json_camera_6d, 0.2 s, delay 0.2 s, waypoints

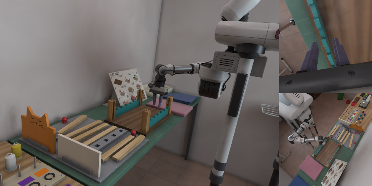R 114 71 1308, -10 96 27, -84 -23 50, 30. Base. Camera 1318, 10 -96 -27
{"arm": {"position": [0.114, 0.071, 1.308], "rotation": [-0.540, 0.178, -0.823, -0.836, -0.229, 0.499], "gripper": 0.030}, "base": [0.000, 0.000, 0.000]}

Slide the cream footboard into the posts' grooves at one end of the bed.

{"arm": {"position": [0.032, 0.062, 1.232], "rotation": [-0.732, 0.111, -0.672, -0.673, -0.266, 0.690], "gripper": 0.036}, "base": [0.000, 0.000, 0.001]}
